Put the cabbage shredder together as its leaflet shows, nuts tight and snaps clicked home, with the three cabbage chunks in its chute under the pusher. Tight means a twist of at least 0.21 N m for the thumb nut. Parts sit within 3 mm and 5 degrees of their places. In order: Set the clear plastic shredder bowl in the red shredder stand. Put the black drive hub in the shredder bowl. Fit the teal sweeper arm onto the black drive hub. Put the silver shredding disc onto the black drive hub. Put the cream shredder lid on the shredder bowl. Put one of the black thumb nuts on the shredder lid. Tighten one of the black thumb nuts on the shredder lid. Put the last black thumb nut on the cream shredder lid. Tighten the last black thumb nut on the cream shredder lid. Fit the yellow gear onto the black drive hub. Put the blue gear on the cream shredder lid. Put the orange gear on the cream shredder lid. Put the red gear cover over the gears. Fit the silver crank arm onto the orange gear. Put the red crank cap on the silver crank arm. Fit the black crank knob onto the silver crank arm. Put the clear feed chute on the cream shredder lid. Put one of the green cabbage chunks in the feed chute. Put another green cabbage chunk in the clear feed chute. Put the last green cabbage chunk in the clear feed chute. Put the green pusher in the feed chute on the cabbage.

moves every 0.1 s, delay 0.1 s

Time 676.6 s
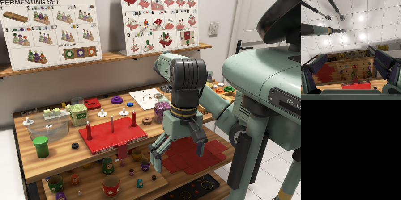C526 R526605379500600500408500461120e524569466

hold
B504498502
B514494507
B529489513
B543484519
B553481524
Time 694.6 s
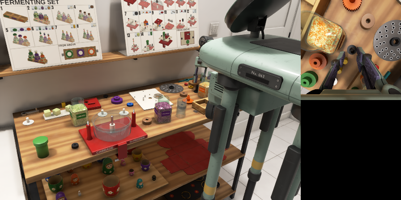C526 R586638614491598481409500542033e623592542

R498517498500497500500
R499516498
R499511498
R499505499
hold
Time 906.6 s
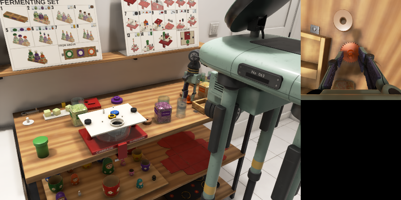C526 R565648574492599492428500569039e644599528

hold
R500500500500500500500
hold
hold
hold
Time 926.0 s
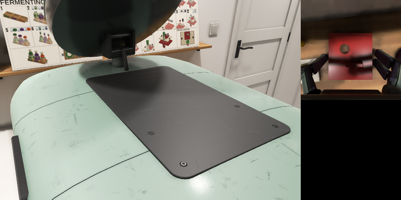C526 R423655553485593534591500541119e498602470

R500495500500499500460
R500498500500499500460
R500500500500500500460
R500500500500501500490
R500500500500500500490
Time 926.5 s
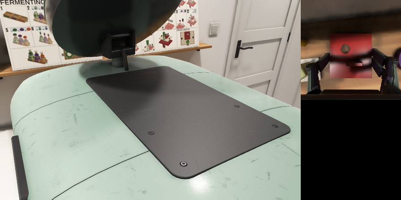C526 R423653553485593534591500541105e498601470

R500500500500500500490
hold
hold
R502489498
R505478495
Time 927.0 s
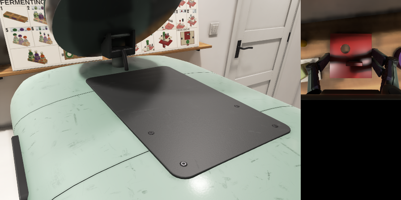C526 R423653553485593534591500541105e498601470

R515472489501499500500
R525475483
R534475477500498501500
R537473472
R536470469499498501500
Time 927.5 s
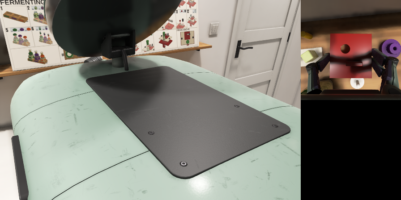C526 R432642546484592535591499542105e510594466

R530469466
R526468464
R524467461498498500500
R522468458
R520471457498498500500
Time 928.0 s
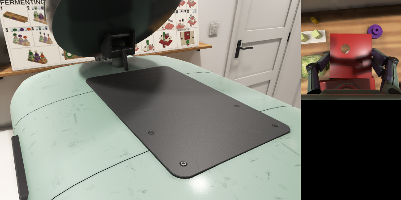C526 R447625528482592535589501545105e530586454

R519475455498498499500
R520479452498497499500
R521488450499497499500
R521497450499496499500
R519505455499497499500e527510475
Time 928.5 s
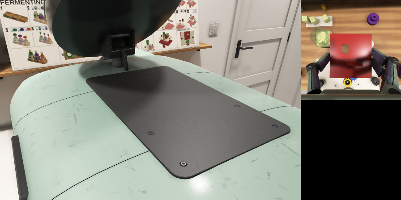C526 R458614502482592533587500549105e546580436

R515509463499497500500e522512479
R509508478
R503503492
hold
hold
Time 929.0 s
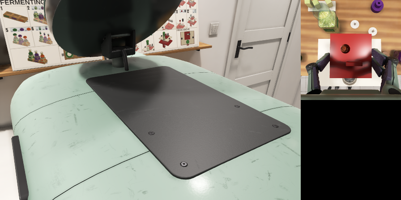C526 R463616489481593532586500552105e553584430

R496503498
R494508496
R494514497
R498518499
R500518500
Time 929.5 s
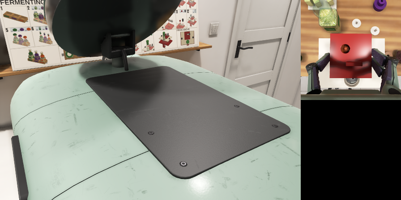C526 R461620488481593532586500552105e552584431

R501515500
R500508500
hold
R500500500
hold
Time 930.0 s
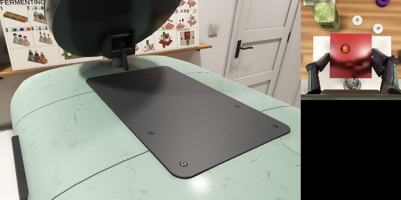C526 R461626488481593532586500552105e553587431

R500500500
R500502500
R500503500
R500504500
R500504500
R500504500
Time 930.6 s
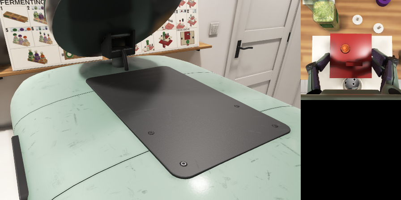C526 R461627488481593532586500552105e553588431

R500505500
R500505500
R500505500
hold
hold
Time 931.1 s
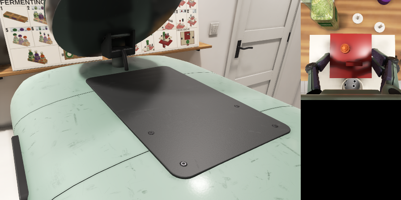C526 R461630488481593532586500552105e554589431

hold
R500503500
R500506500
R500508500
R500511500
R500513500
R500515500
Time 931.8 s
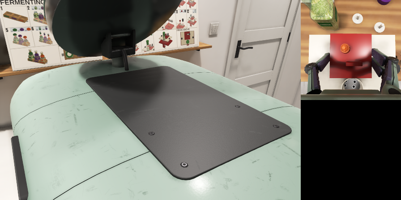C526 R461630488480592533586500552105e554589431

hold
R500514500499499499500
R500509500
R500503500
R500500500
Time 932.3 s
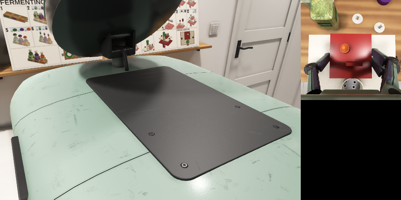C526 R461630488480592533586500552105e554589431

R500498500
hold
hold
R500500500500500500500
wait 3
R500500500500500500510
hold
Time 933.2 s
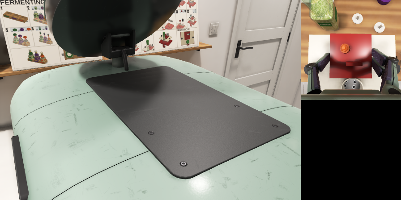C526 R461630488480592533586500552105e554589431

hold
hold
hold
hold
R502488496
R504475493499499499500
